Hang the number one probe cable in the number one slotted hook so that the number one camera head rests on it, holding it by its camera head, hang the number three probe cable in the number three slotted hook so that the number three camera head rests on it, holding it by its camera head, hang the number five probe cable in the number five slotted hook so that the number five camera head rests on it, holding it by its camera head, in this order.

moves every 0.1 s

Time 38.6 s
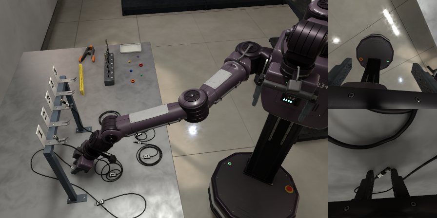C546 R410727387437578498503500400028e525654403 L576629371500600500413500548110e659571393

hold
R503499501
hold
R502499501
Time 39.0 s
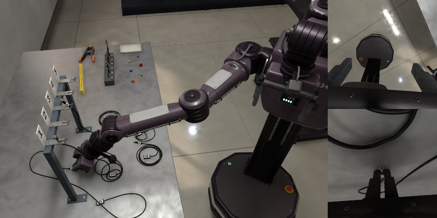C546 R410727387437578498503500400007e526654403 L576629371500600500413500548110e660571393

hold
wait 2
R510492504500503499500
R521484507500506498500e517494483
R531477508500510496500
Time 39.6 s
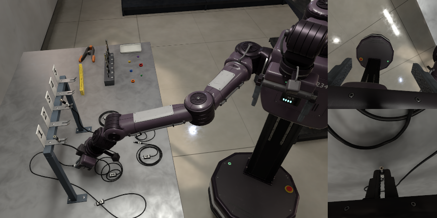C546 R415723389439579502497500400007e530653399 L576629371500600500413500548110e660571393

R537475509500515495500
R537474509499517494500
R535476509499517493500
R531476511499518493500
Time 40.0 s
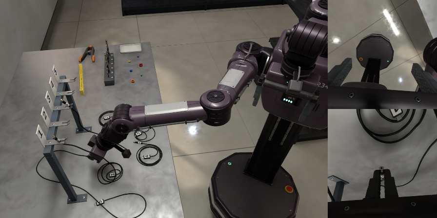C546 R431713393449585514473500404007e540644391 L576629371500600500412500548110e660570393

R528476512498518493500
R525475513497517493500
R521475515497517493500
R518475517497517493500
